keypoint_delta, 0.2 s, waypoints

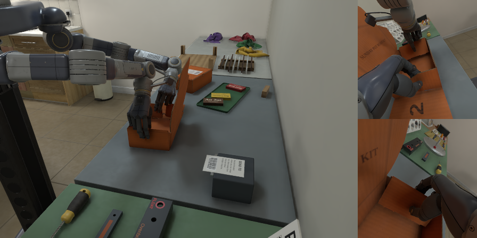R -121 478 762, 8 99 -13, -17 -11 -98, 26, tips 15 24 124, 24 65 125, 6 65 125, -10 40 65, -21 39 59. L -97 488 984, -30 89 -33, -1 34 94, 0, tips 15 -42 122, 24 -52 125, 7 -53 127, -10 -43 56, -22 -41 51. Base. Camera 539, 0 48 88, 100 1 0

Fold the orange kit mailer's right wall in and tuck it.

R501501500496499485502502515t500504499i500498499m500497499r500500499l500500499 L500502500499500500499500500t505466479i494521489m497522486r500500500l500500500 B500500500
